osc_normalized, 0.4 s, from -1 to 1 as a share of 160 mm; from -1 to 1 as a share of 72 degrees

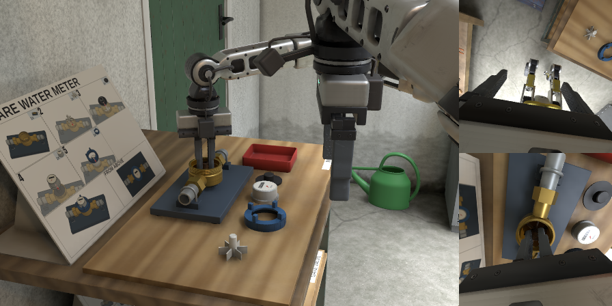R 541 -311 80, 0 0 -100, -96 -27 0, 13. L 313 136 272, 0 0 -100, 0 -100 0, 110. Base. Camera 377 730 526, 10 -92 -37, -99 -10 -1

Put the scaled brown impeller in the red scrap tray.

[0.001, 0.000, 0.182, 0.000, 0.000, 0.000, 1.00, 0.000, 0.000, 0.000, 0.000, 0.000, 0.000, -1.00, 0.000, 0.000, 0.000]
